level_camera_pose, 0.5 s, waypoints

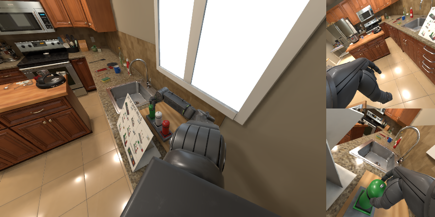R -85 555 644, -18 98 -7, -42 -1 91, 27, tips 14 12 104, 13 67 105, 6 38 53, -9 36 47, -18 35 43. L -485 368 -240, 18 97 18, 71 0 -71, 37, tips 12 -5 104, 13 -73 106, 5 -37 62, -9 -34 55, -18 -33 50. Base. Head -65 42. Camera 1621, 0 67 75, 100 0 0
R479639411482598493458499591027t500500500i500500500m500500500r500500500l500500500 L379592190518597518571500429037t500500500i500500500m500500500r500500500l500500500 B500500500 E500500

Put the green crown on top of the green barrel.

R479639411482598493458499591032t500496500i500503500r500499500 Lt500501500i500499500m499501500
